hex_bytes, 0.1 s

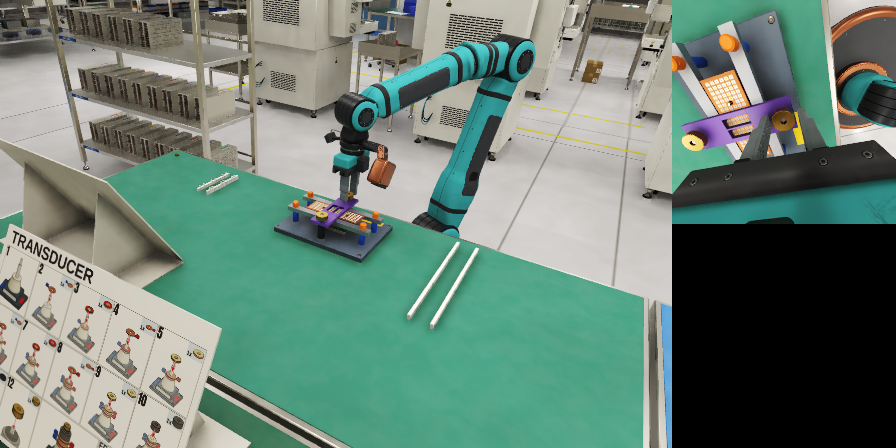R 68 574 1153, -1 100 0, 54 0 84, 38. Camera 1460, 3 50 86, 100 -6 0

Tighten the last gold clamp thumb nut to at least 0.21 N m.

8008008008017FC566A71
